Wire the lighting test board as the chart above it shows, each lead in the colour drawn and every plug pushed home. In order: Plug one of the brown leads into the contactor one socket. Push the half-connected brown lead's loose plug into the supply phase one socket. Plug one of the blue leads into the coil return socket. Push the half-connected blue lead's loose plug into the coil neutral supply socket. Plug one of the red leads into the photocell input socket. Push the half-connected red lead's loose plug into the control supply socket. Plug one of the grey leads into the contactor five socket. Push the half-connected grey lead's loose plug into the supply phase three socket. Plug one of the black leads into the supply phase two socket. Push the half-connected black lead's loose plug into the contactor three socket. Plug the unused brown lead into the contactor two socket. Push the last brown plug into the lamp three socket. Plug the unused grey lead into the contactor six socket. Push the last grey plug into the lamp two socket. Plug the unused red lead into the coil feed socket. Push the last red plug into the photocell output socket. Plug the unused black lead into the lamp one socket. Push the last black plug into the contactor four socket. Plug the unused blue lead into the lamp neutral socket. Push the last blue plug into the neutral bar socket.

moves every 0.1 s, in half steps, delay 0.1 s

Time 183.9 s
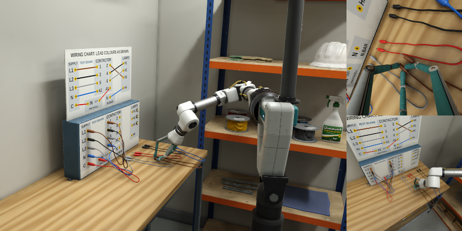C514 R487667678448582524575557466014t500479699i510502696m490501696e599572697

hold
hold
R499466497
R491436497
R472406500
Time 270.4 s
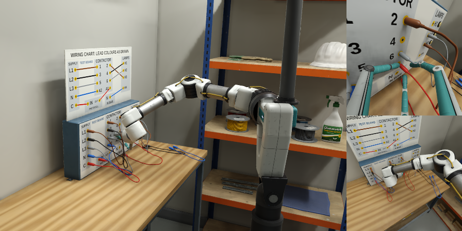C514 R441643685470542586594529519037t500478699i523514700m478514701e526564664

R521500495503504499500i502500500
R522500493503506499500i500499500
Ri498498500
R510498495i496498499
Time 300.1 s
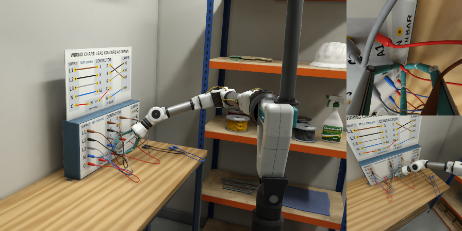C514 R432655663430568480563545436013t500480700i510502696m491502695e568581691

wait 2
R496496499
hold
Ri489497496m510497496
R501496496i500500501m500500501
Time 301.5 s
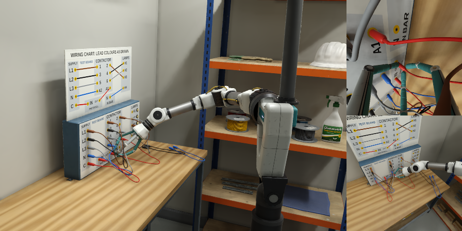C514 R434656662430568478564546438021t500476700i513504696m488504696e569580692

hold
hold
hold
Ri486495499m513494500
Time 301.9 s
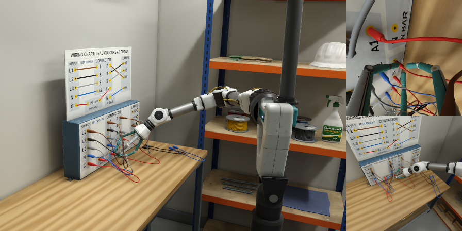C514 R435656661430567477565547440023t500476700i515505697m487506696e571580692

hold
Ri488496499
hold
hold
hold
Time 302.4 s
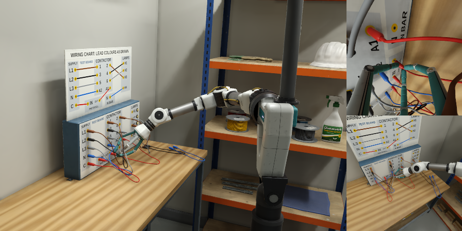C514 R436656661430567477565547440012t500476700i507502698m494502698e571580692

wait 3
R494496500
R487496502
R479496505
R476494508
R479494505i491493497m508494497
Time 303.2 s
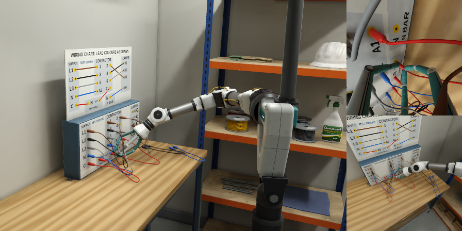C514 R434656662430568476565546440012t500477700i505505698m495505698e570581692

Ri487487494m512488494
R484496503i484481492m516481491
Ri484477490m516477489
Ri485475488m515474488
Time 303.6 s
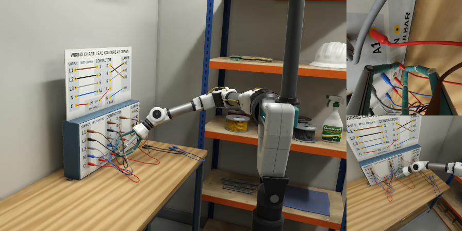C514 R434656662431568476566546440012t500476700i504506698m496506698e569581692

Ri486473488m514473488
hold
Ri494502500m508502500
Ri491504499m512504499
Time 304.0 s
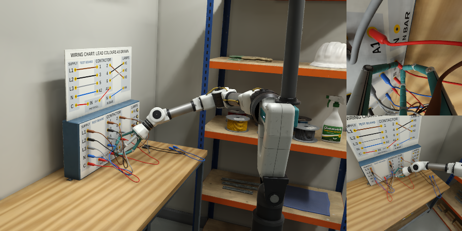C514 R434657662430568476565546440011t500473701i504498696m495498696e568581692

Ri488505499m515505499
Ri484498496m518497496
Ri481490492m520490492
Ri479484489m521483489
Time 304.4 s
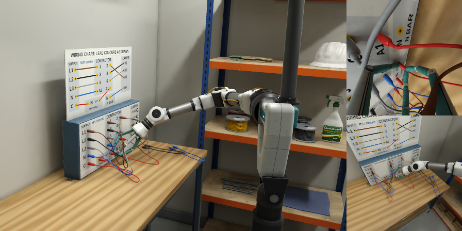C514 R433655663430567477565546440014t500477700i505508699m497508699e568581692

Rt500507499i510500500m488500500
R495500496t500503499i516505501m482505501
R499498497t500502499i518507501m480507501
R510500491i511504501m488504501
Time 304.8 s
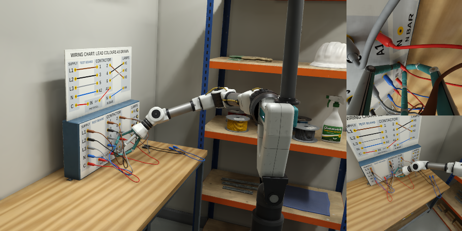C514 R432656663430567477565547440023t500481699i515508699m485508699e568581691

R519496490i500501500m500501500
R519494488505498498500t500501500i496499500m504499500
R519490488510498495500i496499500
R524484487522498491500m502499500
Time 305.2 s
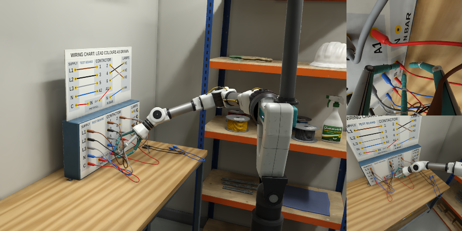C514 R434656662430568477565547440029t500479700i518510699m481510699e569581692

R528480487533500486500
R530474488542500485500
R531474490545500482500
R533472491547502483500
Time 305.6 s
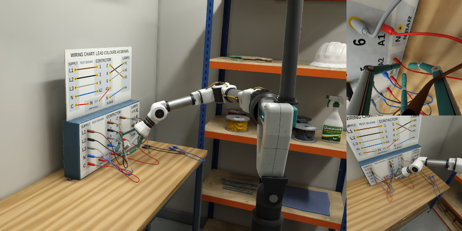C514 R439654661435575489569552450027t500480699i517510699m482510699e568575692

R535472492546502480500
R548464486540504483500
R564458481535508485500e498466499
R584450473528512489500
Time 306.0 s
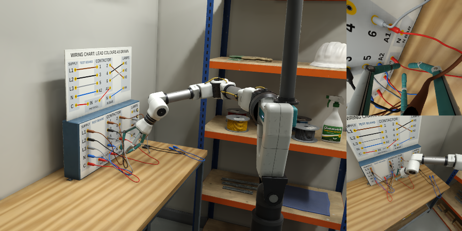C514 R445650660442581508574556462027t500480699i517510699m482510699e565569691

R598444470521514490500
R607442469515514493500
R613442471513512494500
R622448487
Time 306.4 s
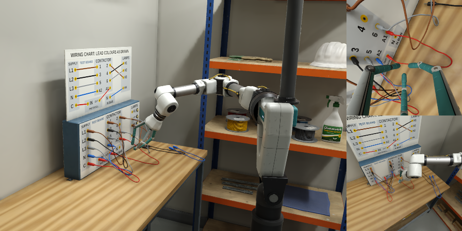C514 R461642657447582522573557463027t500480699i517510699m482510699e569565692

R628452504505506498500
R631458527501508498500
R629466543501512498500
R620478561501516498500
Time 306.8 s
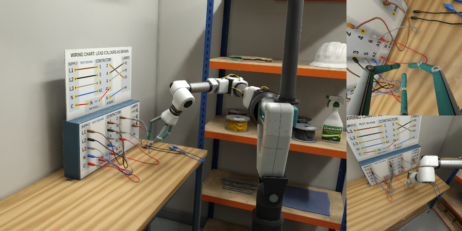C514 R484634660449582527572557461027t500480699i517510699m482510699e589566697

R610490577501518498500
R596504593501520498500e639538491
R582518602500522500500e631544484
R564534611500522500500e611536483
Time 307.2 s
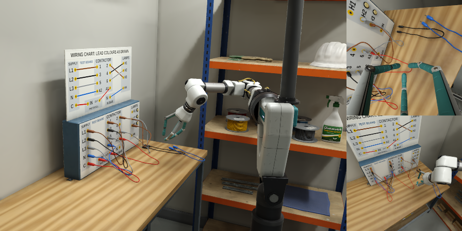C514 R499633672452582531568557455027t500480699i517510699m482510699e606570697

R548544618500522500500e590528482
R535554619501520498500e568520484
R525558622501520498500e547514487
R517560621500520500500e531512490
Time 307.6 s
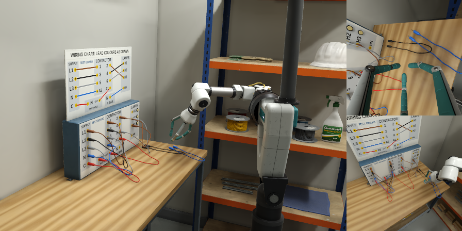C514 R507641692457582536563557447027t500480699i517510699m482510699e621575695

R514562620502520501500
R508558605502518501500
R503552586502516501500
R499534555
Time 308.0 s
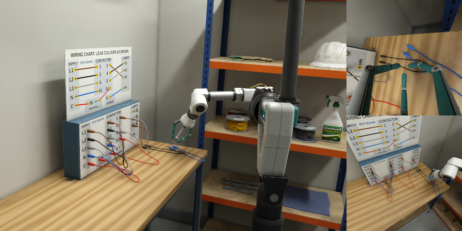C514 R509652713461582541556557440027t500480699i517510699m482510699e624576694

R498520529
R500506511
hold
hold
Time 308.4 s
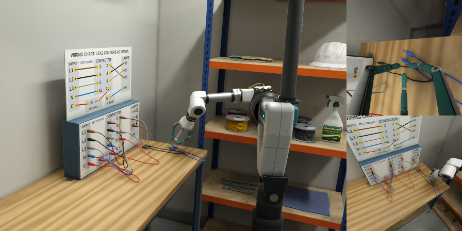C514 R509655717462582542555557439027t500480699i517510699m482510699e623576694

R501498498
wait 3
R496506511
R488518527
R481528540500502500500
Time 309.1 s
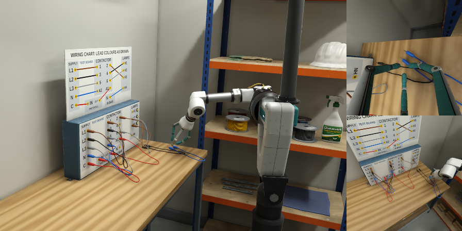C514 R508656718462582543555557439027t500480699i517510699m482510699e623575694

R479532541
R484532532
R491532520
R497532509
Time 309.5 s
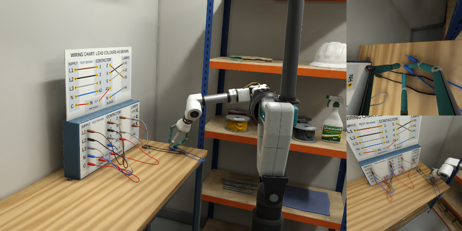C514 R505662725463582543554557438027t500480699i517510699m482510699e617574695

R499528504
R500518500
hold
hold
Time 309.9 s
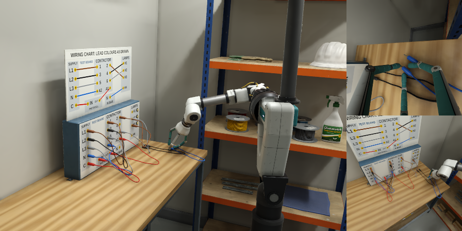C514 R504665726462582543554557438026t500480699i517509699m483509699e615574696

R503504499
Ri500502501m500502501
hold
Ri496500501m520490494
Ri477490492m521490494
Ri478490492m519490494
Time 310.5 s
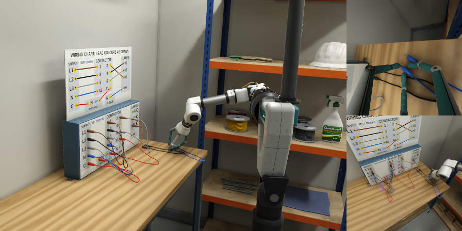C514 R504665726462582543554557438023t500480699i517508699m486507698e615574696

Rm516493493
Rm525495489
Rm529499488
Rm531503487
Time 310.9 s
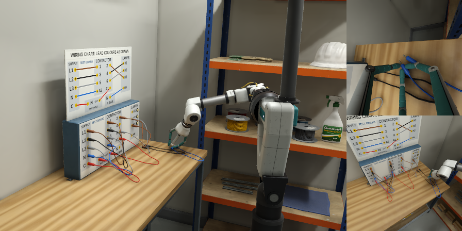C514 R504666726462582543554557438013t500480699i512502698m494496696e615574696

Rm530503487
Rm530503486
Rm526505488
Rm492503506
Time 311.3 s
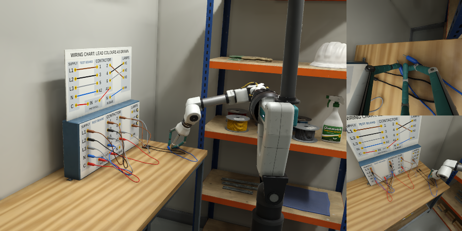C514 R504666726462582543554557438017t500480699i501503694m522495683e615574696

Rm482504511
Rm480504512
Rm486505508
Rm491505505
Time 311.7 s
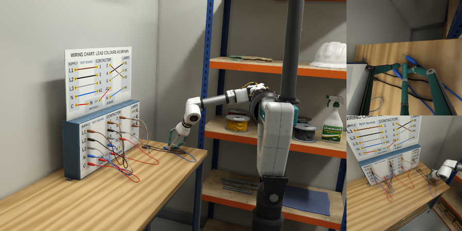C514 R504666726462582543554557438013t500480699i496503693m512492688e615574696

hold
R501496498
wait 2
Ri519506506m479515510
Ri520507506
